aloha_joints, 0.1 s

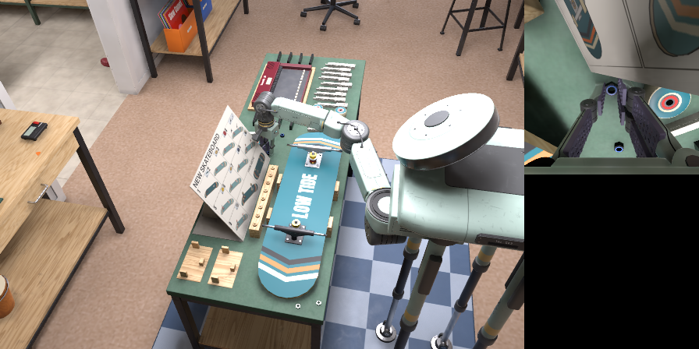R joints 74 98 -89 63 -83 95 -78, 705 -431 19, 0 0 -100, 92 -38 0, 16. Torso joints 600. Base. Camera 310 915 1346, 21 -66 -72, -97 -24 -7
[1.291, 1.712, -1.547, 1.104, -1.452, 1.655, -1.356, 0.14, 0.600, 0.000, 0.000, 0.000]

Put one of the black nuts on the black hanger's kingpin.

[1.288, 1.735, -1.534, 1.094, -1.439, 1.677, -1.360, 0.00, 0.600, 0.000, 0.000, 0.000]
